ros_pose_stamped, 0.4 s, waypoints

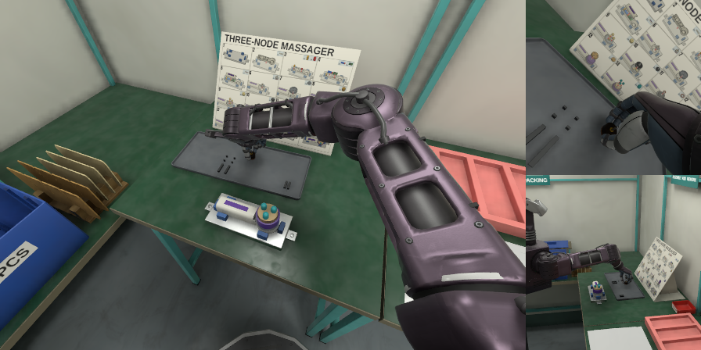R 630 -34 836, 0 0 -100, 92 -39 0, 18, tips 13 24 104, 20 54 105, 5 56 105, -8 33 50, -18 34 45. Base. Camera 129 -11 1316, 65 -8 -76, -12 -99 0
pose: {position: {x: 0.6297, y: -0.0340, z: 0.8358}, orientation: {x: -0.835, y: -0.551, z: 0.001, w: 0.001}}
gripper: {position: 0.0178}
thumb: {thumb_x: 0.0129, thumb_y: 0.0241, thumb_z: 0.1045}
index: {index_x: 0.0197, index_y: 0.0535, index_z: 0.1048}
middle: {middle_x: 0.0047, middle_y: 0.0555, middle_z: 0.1054}
ring: {ring_x: -0.0082, ring_y: 0.0334, ring_z: 0.0497}
little: {little_x: -0.0181, little_y: 0.0339, little_z: 0.0449}
base: {forward: 0.0000, left: 0.0000, turn_left: 0.000}

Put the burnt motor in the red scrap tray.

pose: {position: {x: 0.6156, y: -0.0985, z: 0.8728}, orientation: {x: -0.834, y: -0.551, z: -0.012, w: -0.017}}
gripper: {position: 0.0025}
thumb: {thumb_x: 0.0128, thumb_y: 0.0332, thumb_z: 0.1016}
index: {index_x: 0.0188, index_y: 0.0496, index_z: 0.1040}
middle: {middle_x: 0.0047, middle_y: 0.0496, middle_z: 0.1035}
ring: {ring_x: -0.0082, ring_y: 0.0344, ring_z: 0.0487}
little: {little_x: -0.0181, little_y: 0.0349, little_z: 0.0429}
